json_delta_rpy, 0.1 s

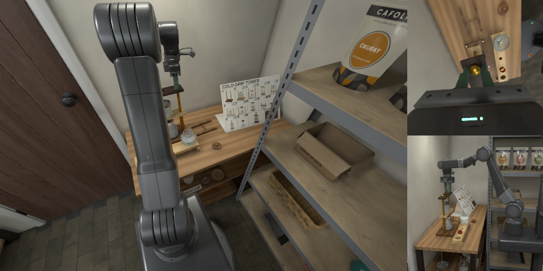R 602 -219 1061, 1 0 -100, -98 21 0, 27. Base. Camera -95 -35 1458, 61 -29 -73, -43 -90 0

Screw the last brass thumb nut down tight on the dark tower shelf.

{"arm": {"position": {"x": -0.8, "y": 0.2, "z": -0.9}, "rotation": {"roll": 0.1, "pitch": -0.1, "yaw": 0.0}, "grip": 0.38}}
